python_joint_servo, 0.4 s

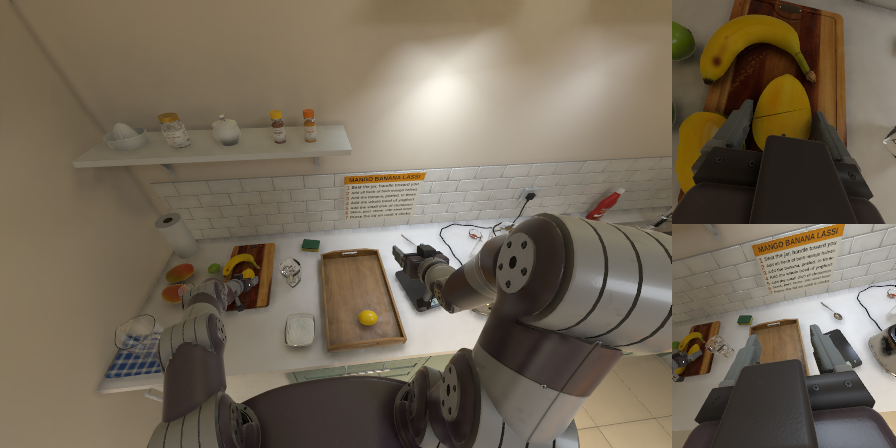R joints 24 -6 17 147 -32 -43 13, 422 -261 1374, 88 0 -47, 0 -100 -1, 71. L joints 21 91 16 43 -49 -21 32, 654 354 956, 72 -1 -70, -1 -100 0, 84. Torso joints 990. Base. Head -6 43. Camera 25 -8 1871, 73 -7 -68, -10 -99 0
right.servo_j([0.422, -0.107, 0.305, 2.573, -0.564, -0.750, 0.229])
right.gripper.move(0.071)
left.servo_j([0.370, 1.584, 0.284, 0.757, -0.860, -0.364, 0.552])
left.gripper.move(0.084)
torso.move(0.990)
base.move(0.000, 0.000, 0.000)
head.move(-0.101, 0.751)

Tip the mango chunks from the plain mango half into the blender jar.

left.servo_j([0.372, 1.588, 0.287, 0.751, -0.855, -0.372, 0.547])
left.gripper.move(0.078)
head.move(-0.102, 0.751)
